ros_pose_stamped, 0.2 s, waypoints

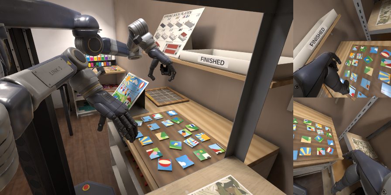R 343 -81 174, 0 0 -100, 100 0 0, 96, tips 15 -12 123, 21 106 124, 4 106 125, -13 107 122, -28 104 102. L 432 211 269, 0 0 -100, -100 -2 0, 39, tips 16 -10 116, 16 -83 115, 6 -44 74, -10 -40 66, -21 -39 60. Base. Camera 535 -444 458, -23 89 -39, 97 26 1
right_pose: {position: {x: 0.3434, y: -0.0807, z: 0.1740}, orientation: {x: -0.707, y: -0.707, z: 0.001, w: 0.001}}
right_gripper: {position: 0.0960}
right_thumb: {thumb_x: 0.0150, thumb_y: -0.0120, thumb_z: 0.1231}
right_index: {index_x: 0.0211, index_y: 0.1057, index_z: 0.1242}
right_middle: {middle_x: 0.0039, middle_y: 0.1063, middle_z: 0.1253}
right_ring: {ring_x: -0.0125, ring_y: 0.1067, ring_z: 0.1216}
right_little: {little_x: -0.0281, little_y: 0.1044, little_z: 0.1022}
left_pose: {position: {x: 0.4317, y: 0.2109, z: 0.2686}, orientation: {x: 0.714, y: -0.700, z: -0.001, w: 0.002}}
left_gripper: {position: 0.0385}
left_thumb: {thumb_x: 0.0155, thumb_y: -0.0099, thumb_z: 0.1164}
left_index: {index_x: 0.0155, index_y: -0.0831, index_z: 0.1155}
left_middle: {middle_x: 0.0061, middle_y: -0.0437, middle_z: 0.0740}
left_ring: {ring_x: -0.0097, ring_y: -0.0405, ring_z: 0.0664}
left_little: {little_x: -0.0215, little_y: -0.0389, little_z: 0.0598}
base: {forward: 0.0000, left: 0.0000, turn_left: 0.000}

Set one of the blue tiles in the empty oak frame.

right_pose: {position: {x: 0.3431, y: -0.0805, z: 0.1744}, orientation: {x: -0.707, y: -0.707, z: 0.000, w: 0.001}}
left_pose: {position: {x: 0.4067, y: 0.1967, z: 0.2135}, orientation: {x: 0.720, y: -0.693, z: -0.002, w: 0.002}}
left_gripper: {position: 0.0359}
left_thumb: {thumb_x: 0.0155, thumb_y: -0.0119, thumb_z: 0.1130}
left_index: {index_x: 0.0155, index_y: -0.0814, index_z: 0.1124}
left_middle: {middle_x: 0.0061, middle_y: -0.0437, middle_z: 0.0739}
left_ring: {ring_x: -0.0097, ring_y: -0.0405, ring_z: 0.0663}
left_little: {little_x: -0.0213, little_y: -0.0389, little_z: 0.0597}
base: {forward: 0.0000, left: -0.0002, turn_left: 0.000}
